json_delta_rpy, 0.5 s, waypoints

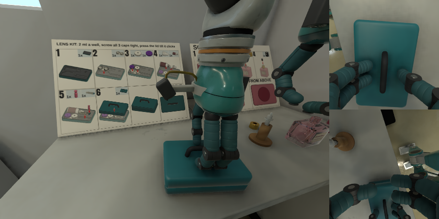R 286 -261 147, -4 1 -100, -95 29 4, 17, tips 0 -17 130, 12 16 131, -12 16 131. L 327 -129 61, 0 1 -100, 98 -20 0, 34, tips 0 27 146, 12 -24 147, -12 -25 147. Base. Head -14 26. Camera 194 -23 217, 87 -22 -44, -25 -97 0

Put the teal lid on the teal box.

{"right": {"position": {"x": 0.5, "y": -0.8, "z": 0.3}, "rotation": {"roll": 0.0, "pitch": -0.1, "yaw": 0.0}, "grip": 0.14, "thumb": {"thumb_x": 0.0, "thumb_y": 0.1, "thumb_z": 0.0}, "index": {"index_x": 0.0, "index_y": 0.1, "index_z": -0.1}, "middle": {"middle_x": 0.0, "middle_y": -0.7, "middle_z": 0.0}}, "left": {"position": {"x": 0.0, "y": 0.0, "z": 90.0}, "rotation": {"roll": -0.2, "pitch": 0.4, "yaw": -0.1}, "grip": 0.23, "thumb": {"thumb_x": 0.0, "thumb_y": -2.7, "thumb_z": -0.7}, "index": {"index_x": 0.0, "index_y": 1.3, "index_z": -0.2}, "middle": {"middle_x": 0.0, "middle_y": 1.5, "middle_z": -0.2}}, "base": {"forward": -0.3, "left": 0.1, "turn_left": 0.0}, "head": {"pan": -0.3, "tilt": -1.0}}
